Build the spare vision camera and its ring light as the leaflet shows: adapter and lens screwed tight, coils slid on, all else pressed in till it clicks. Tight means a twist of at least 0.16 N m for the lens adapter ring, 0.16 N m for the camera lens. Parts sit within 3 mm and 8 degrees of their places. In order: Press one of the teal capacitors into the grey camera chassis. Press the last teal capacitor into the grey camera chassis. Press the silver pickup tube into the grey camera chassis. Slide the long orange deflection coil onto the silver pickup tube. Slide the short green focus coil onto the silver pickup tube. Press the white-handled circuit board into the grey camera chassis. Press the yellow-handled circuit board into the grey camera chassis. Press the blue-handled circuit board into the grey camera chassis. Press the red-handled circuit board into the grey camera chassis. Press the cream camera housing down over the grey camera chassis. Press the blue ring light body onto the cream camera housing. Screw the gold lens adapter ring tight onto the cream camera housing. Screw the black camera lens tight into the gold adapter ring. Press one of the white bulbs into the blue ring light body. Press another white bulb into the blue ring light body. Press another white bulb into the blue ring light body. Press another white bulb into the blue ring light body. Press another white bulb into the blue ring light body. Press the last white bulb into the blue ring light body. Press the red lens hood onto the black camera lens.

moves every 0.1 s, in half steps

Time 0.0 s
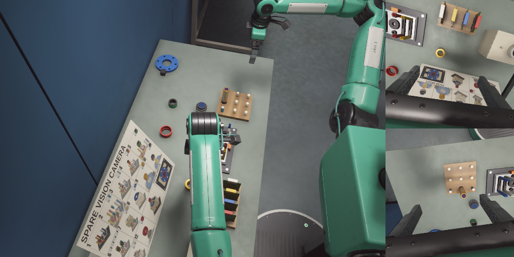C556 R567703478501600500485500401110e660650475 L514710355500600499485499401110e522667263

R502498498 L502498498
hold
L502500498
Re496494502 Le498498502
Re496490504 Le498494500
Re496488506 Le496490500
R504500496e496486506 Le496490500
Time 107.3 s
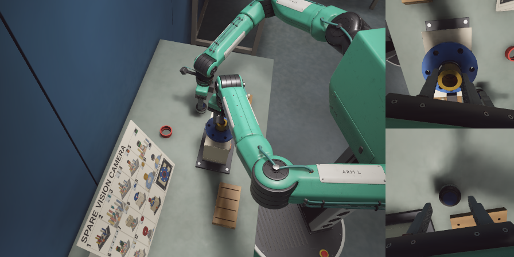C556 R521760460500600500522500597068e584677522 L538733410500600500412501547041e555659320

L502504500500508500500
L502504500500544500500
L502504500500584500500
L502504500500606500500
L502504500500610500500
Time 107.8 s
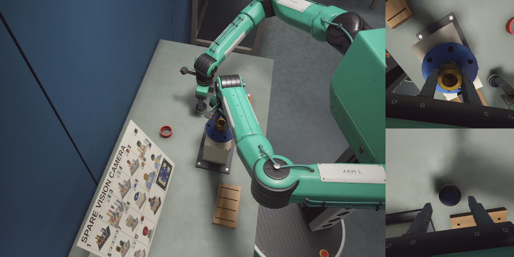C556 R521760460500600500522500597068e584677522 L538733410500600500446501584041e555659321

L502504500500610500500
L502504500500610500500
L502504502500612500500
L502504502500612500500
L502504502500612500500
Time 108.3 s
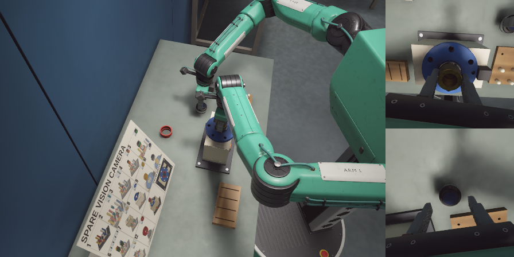C556 R521760459500600500522500597068e584677522 L538733410500600499543500590041e555657321

L502502502500610500500
L502502502500610500500
L502502502500610500500
L502502502500610500500
L502502502500612500500
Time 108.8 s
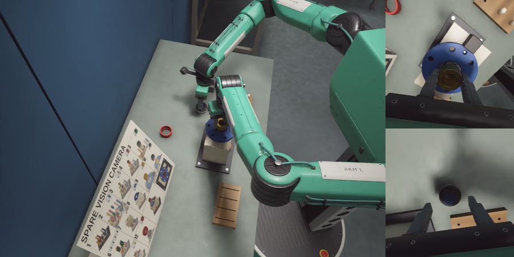C556 R521760459500600500522500597068e584677522 L538733410500600500599500512041e555656321

L502502502500612500500
L502502502500612500500
L504502502500610500500
L504502502500610500500
L504502502500612500500
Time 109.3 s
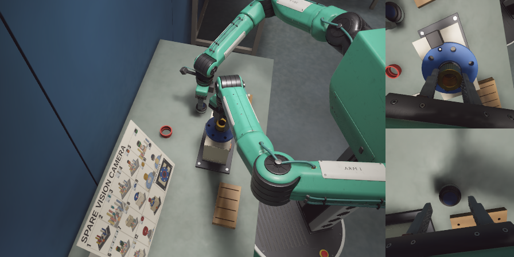C556 R521760460500600500522500597068e584677522 L538733410500600500563500422041e554655321

L504502502500612500500
L504502502500612500500
L504502502500612500500
L504502502500612500500
L504502502500612500500
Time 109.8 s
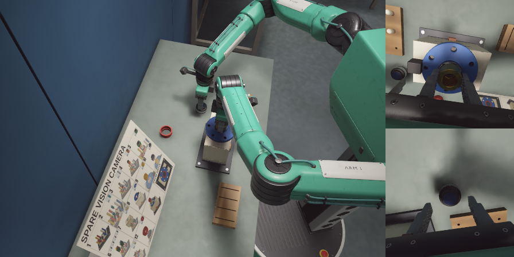C556 R521760460500600500522500597068e584677522 L538733410500600500467500406041e554655321

L504502502500612500500
L504502502500604500500
L504502502500566500500
L502502502500526500500
hold
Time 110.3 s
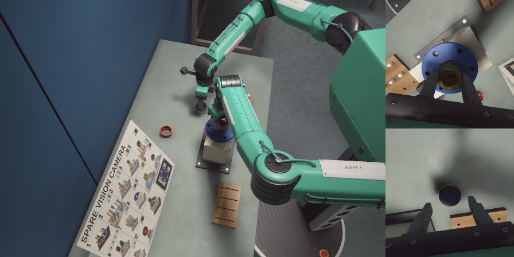C556 R521760459500600500522500597068e584677522 L538733410500600500414500449041e554655322

hold
L504502502500500500511
hold
L502500498
hold
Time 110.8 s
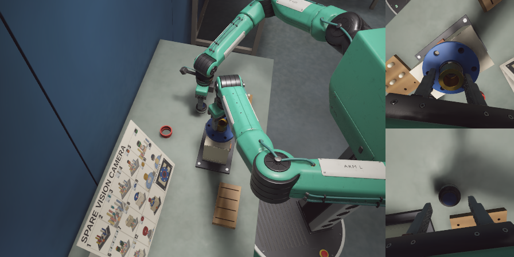C556 R521760460500600500523500597068e584677522 L538734411501600500414500450052e554655322

L502496496500492502500
L504498498500454502500
L504498500500412500500
L504498500500392500500
L502498498500388500500
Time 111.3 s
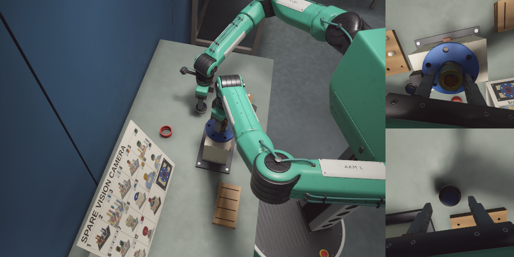C556 R521760460500600500522500597068e584677522 L538734411500600499451499413052e554655322

L502498498500388500500
L502498498500388500500
L504498498500386502500
L502498498502388502500
L502498498502388502500
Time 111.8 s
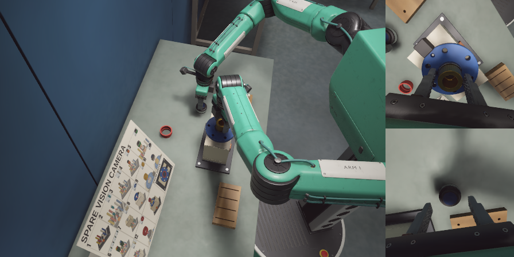C556 R521760460500600500522500597068e584677522 L538734411500600499551499414052e555656321

L502498498500388500500
L504498500500386500500
L504498500500388500500
L504498498500386500500
L502498498500386502500
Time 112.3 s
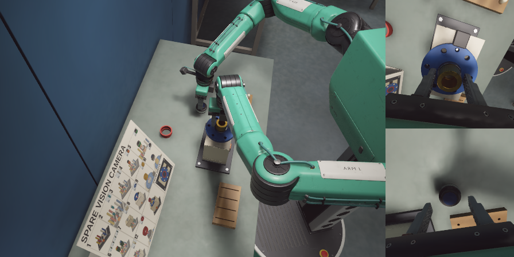C556 R521760460500600500522500597068e584677522 L538734411501600499600499500052e555657321

L502500498500386502500e500500504
L504500500502390500500
L504498498502388500500
L502498498500386500500
L502498498500388500500
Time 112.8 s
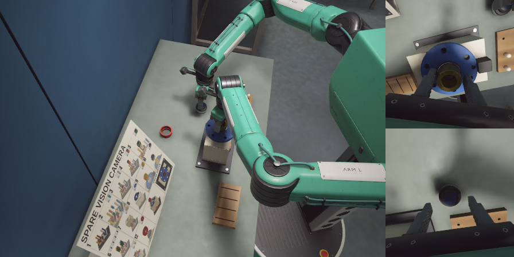C556 R521760460500600500522500597068e584677522 L538734411500600500551500586052e555657321

L504498500500388500500
L504498498500386500500
L502498498498388500500
L502498498498388502500
L502498500500386502500
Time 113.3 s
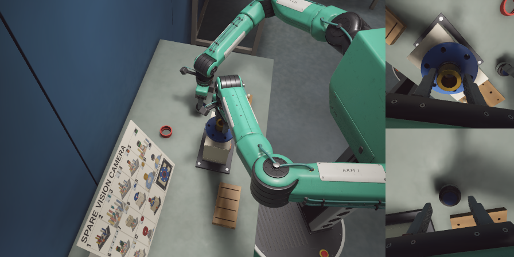C556 R521760460500600500522500597068e584677522 L538734411500600499452501587052e555659321

L504498498500386500500
L504498498500396500500
L502498498500434500500
hold
hold
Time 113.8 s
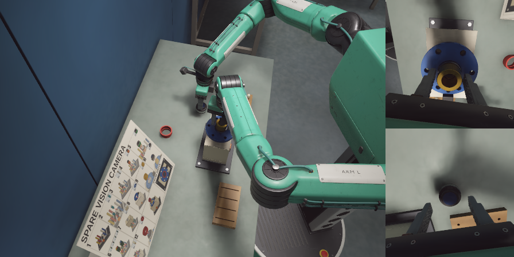C556 R521760460500600500522500597068e584677522 L538734411500600499406501534052e555660321

L504498498500500500460
L504498498500500500460
L502498500500500502460
hold
hold
hold
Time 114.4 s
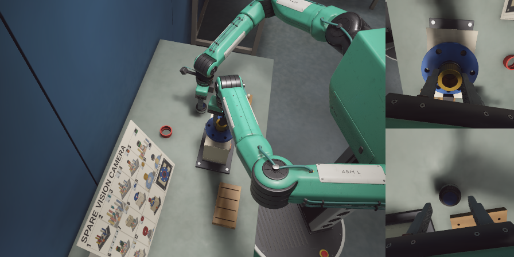C556 R521760460500600500522500597068e584677522 L538734411500600499406501534040e555660321

L502498500500546500500
L502498500500592500500
L502498500502612500500
L502498500500616500500
L502498500500616500500
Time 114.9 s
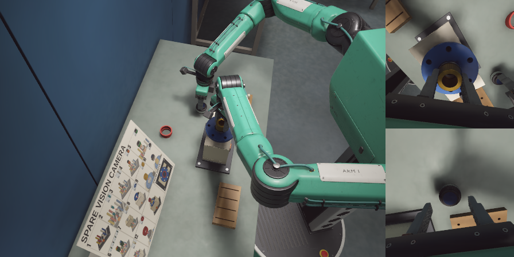C556 R521760460500600500522500597068e584677522 L538734410500600499453501588040e555659321

L502498500500616500500
L502498500500616500500
L502498500500614500500
L502498502500614500500
L502498502500612500500
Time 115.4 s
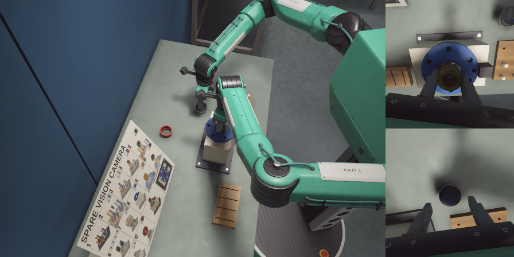C556 R521760459500600500522500597068e584677522 L538734410500600499544501590040e555657321

L502498502500614500500
L502498502500616500500
L502496502500614500500
L502496502498616500500
L502496504498616500500
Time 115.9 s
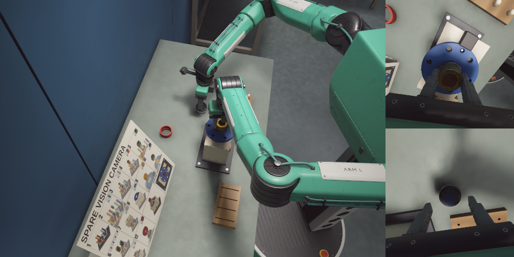C556 R521760460500600500522500597068e584677522 L538734410500600500600500498040e555656321

L502496504498614500500
L504496504500614500500
L504496504500616500500
L504496502498614500500
L504496502498614500500
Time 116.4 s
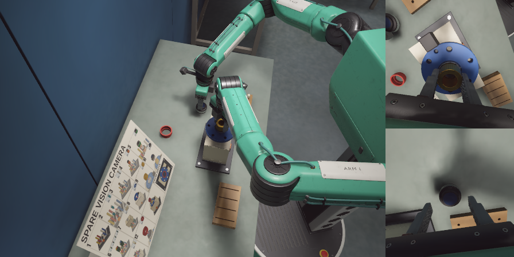C556 R521760460500600500522500597068e584677522 L537734410500600500549500413040e554656321

L504496502498616500500
L504496502498616500500
L504496502500616500500
L504496502500616500500
L504496502500614502500
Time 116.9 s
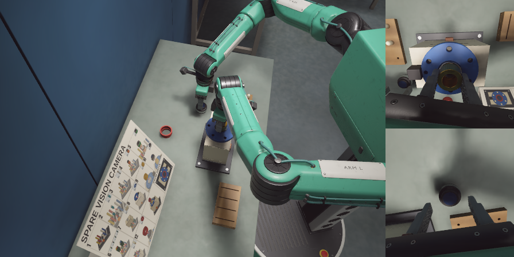C556 R521760460500600500522500597068e584677522 L538734410501600500449500414040e554655321

L504496500500606502500
L504496500500568502500
hold
hold
hold
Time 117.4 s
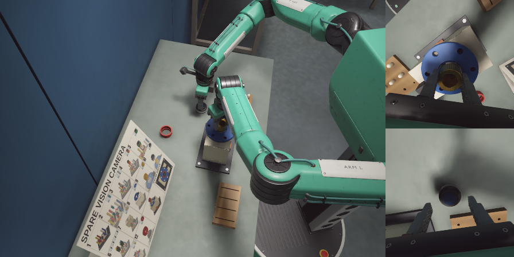C556 R521760460500600500522500597068e584677522 L538734411501600500414500450040e554655322

L504496500500500502512
hold
hold
hold
L502498498500476500500
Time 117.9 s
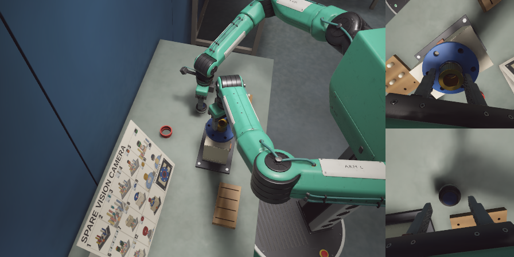C556 R521760460500600500522500597068e584677522 L538734411500600500415500448052e554655322

L502498498500432500500
L502498498500400500500
L502498498500388500500
L504498498500386500500
L504498498500386500500
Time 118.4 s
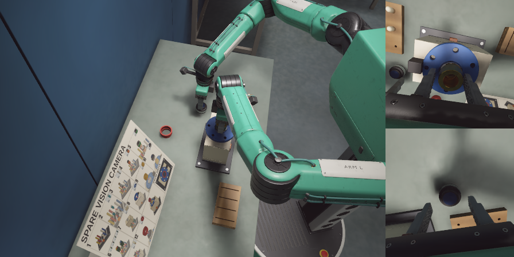C556 R521760460500600500522500597068e584677522 L538734411500600499491499400052e554655322

L502498498500388500500
L502498498500388502500
L502498498500386502500
L502498498502388502500
L502498498502388500500
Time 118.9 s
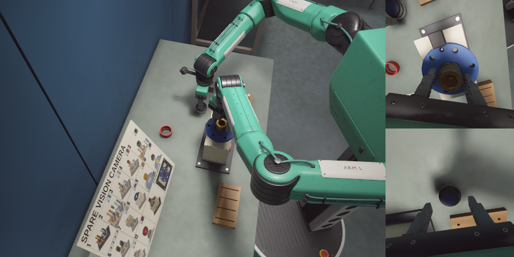C556 R521760460500600500522500597068e584677522 L538734411500600500581500441052e555656321

L504498500500388500500
L504498500500388500500
L504498500500388502500
L502498498500386502500
L502498498500388500500
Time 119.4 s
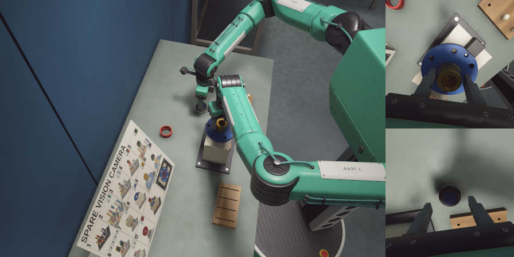C556 R521760460500600500522500597068e584677522 L538734411500600499592500540052e555657321

L504498498502388500500
L504498498500386500500e500500504
L504498498500388500500
L502498500500388502500
L502500498500388502500
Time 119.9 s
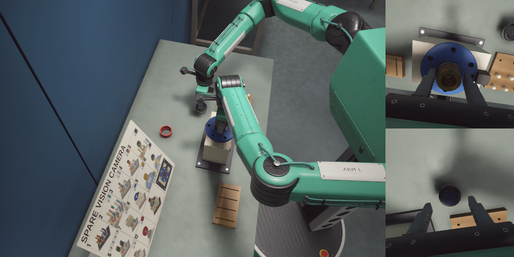C556 R521760460500600500522500597068e584677522 L538734411500600500512500599052e555657321

L504498498500386500500
L504498498500388500500
L502498498500386500500
L502498498500386500500
L502498498500386500500
